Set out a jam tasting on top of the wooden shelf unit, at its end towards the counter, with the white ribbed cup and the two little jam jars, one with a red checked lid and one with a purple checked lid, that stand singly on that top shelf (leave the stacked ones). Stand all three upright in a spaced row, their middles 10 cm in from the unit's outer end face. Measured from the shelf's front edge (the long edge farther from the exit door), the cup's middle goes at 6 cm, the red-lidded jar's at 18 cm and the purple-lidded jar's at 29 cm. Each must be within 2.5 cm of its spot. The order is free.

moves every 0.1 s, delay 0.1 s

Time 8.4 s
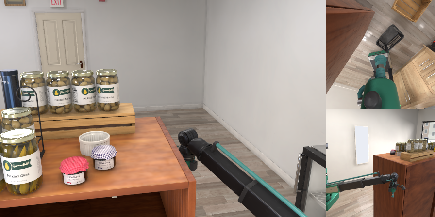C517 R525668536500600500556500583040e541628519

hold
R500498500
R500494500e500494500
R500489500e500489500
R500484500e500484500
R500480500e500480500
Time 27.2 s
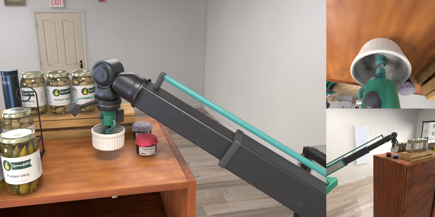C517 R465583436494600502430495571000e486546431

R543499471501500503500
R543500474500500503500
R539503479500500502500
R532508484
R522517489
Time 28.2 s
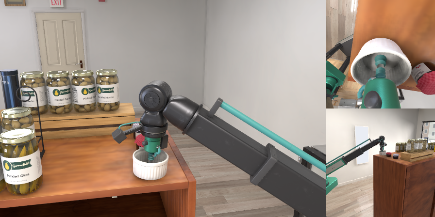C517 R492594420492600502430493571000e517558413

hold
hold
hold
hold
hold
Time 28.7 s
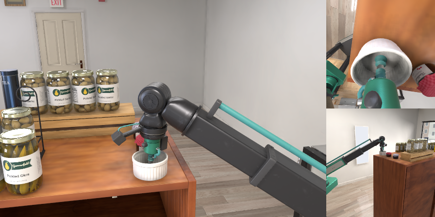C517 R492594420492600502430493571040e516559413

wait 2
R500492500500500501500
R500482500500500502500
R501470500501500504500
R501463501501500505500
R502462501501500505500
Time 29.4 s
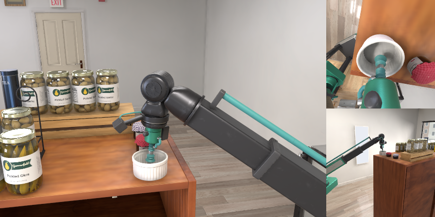C517 R492583420487599503430489571040e519548413

R505467502501500504500
R511472504502500504500
R517478506502500504500
R525482508501500504500
R529485510501500503500
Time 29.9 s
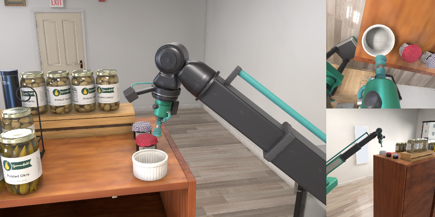C517 R498570421480598506431482570040e525538413

R528489510502500503500
R523492508
R513495504501500501500
R504498502
hold
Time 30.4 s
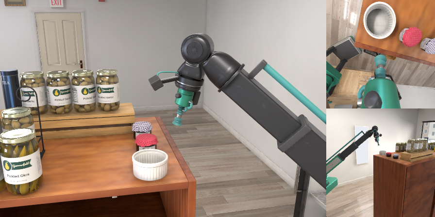C517 R509565425476597508432478570040e538534416

hold
hold
hold
hold
hold
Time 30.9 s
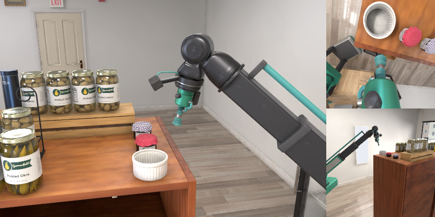C517 R509565425477597508432478570040e538534416

hold
hold
hold
hold
hold
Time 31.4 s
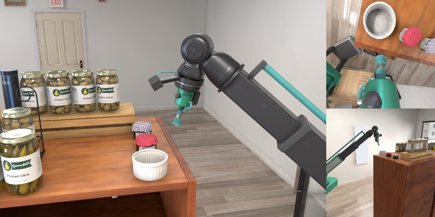C517 R509565425477597508432478570040e538534416

done
